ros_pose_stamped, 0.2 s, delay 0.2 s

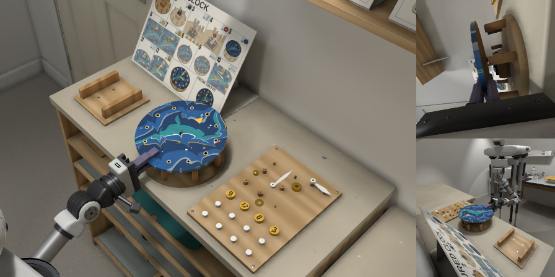R 752 163 60, 97 -20 10, 10 -2 -99, 9. Base. Camera 101 -437 1020, 58 39 -72, 57 -82 2
pose: {position: {x: 0.7521, y: 0.1632, z: 0.0601}, orientation: {x: -0.422, y: 0.520, z: -0.576, w: 0.469}}
gripper: {position: 0.0090}
base: {forward: 0.0000, left: 0.0000, turn_left: 0.000}

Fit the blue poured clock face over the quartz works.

pose: {position: {x: 0.7534, y: 0.1613, z: 0.0549}, orientation: {x: -0.425, y: 0.526, z: -0.570, w: 0.466}}
gripper: {position: 0.0000}
base: {forward: 0.0001, left: 0.0001, turn_left: 0.000}
